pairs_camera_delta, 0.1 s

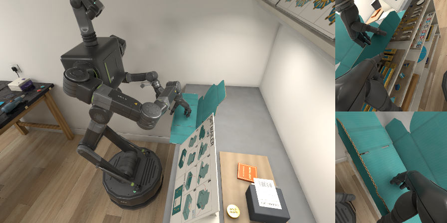R 74 13 1156, -26 80 53, 92 4 39, 93, tips 15 -6 124, 21 97 126, 3 106 124, -13 98 121, -28 99 105. L -39 -47 1289, 8 78 62, -66 -42 62, 93, tips 15 16 122, 27 -144 97, 5 -40 64, -10 -38 59, -21 -38 54. Base. Camera 1606, -4 -77 -64

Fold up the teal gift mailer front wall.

R: position x=-4 y=+8 z=+4 rotation rx=-0.4 ry=-1.2 rz=+1.4 grip=+2 thumb thumb_x=+0 thumb_y=-1 thumb_z=+0 index index_x=+0 index_y=+1 index_z=+0 middle middle_x=+1 middle_y=-2 middle_z=+1 ring ring_x=+0 ring_y=+0 ring_z=+0 little little_x=+0 little_y=+0 little_z=+0 | L: position x=+15 y=-28 z=+28 rotation rx=+1.6 ry=+3.6 rz=+5.0 grip=+1 thumb thumb_x=+0 thumb_y=+0 thumb_z=+1 index index_x=+0 index_y=-2 index_z=-2 middle middle_x=+0 middle_y=+1 middle_z=+1 ring ring_x=+0 ring_y=+1 ring_z=+1 little little_x=+1 little_y=+0 little_z=+0 | base forward=+0 left=+0 turn_left=+0.0
